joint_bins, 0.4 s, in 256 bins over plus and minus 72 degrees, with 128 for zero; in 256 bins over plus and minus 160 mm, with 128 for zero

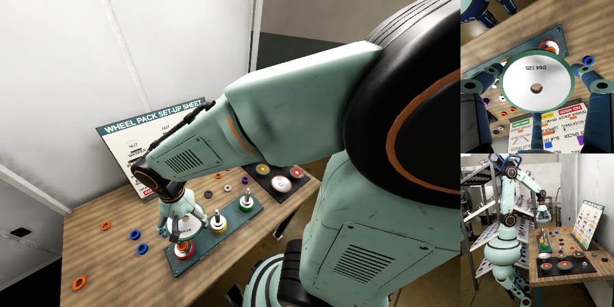R joints -28 -4 127 -6 50 -4, 289 152 1056, 2 -1 -100, 81 59 1, 119, tips 0 -68 147, 58 34 147, -58 33 147. Torso joints 281. Base. Head -36 44. Camera 38 161 1536, 58 -43 -69, -59 -80 0

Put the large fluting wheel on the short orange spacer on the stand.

116 135 129 126 122 146 187 128 128 128 128 128 128 128 128 128 128 128 128 128 128 128
